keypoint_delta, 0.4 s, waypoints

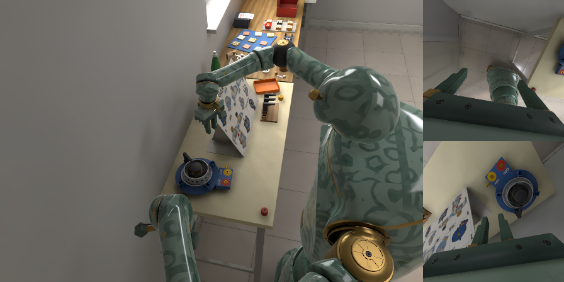R -65 885 876, -1 100 0, -68 -1 -73, 22. L -129 814 354, 0 100 0, 25 0 97, 110. Base. Camera 1102, -5 74 67, 100 7 0

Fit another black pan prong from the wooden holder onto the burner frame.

R625479576496500506509500496 L500500500500500500500500500 B500500500
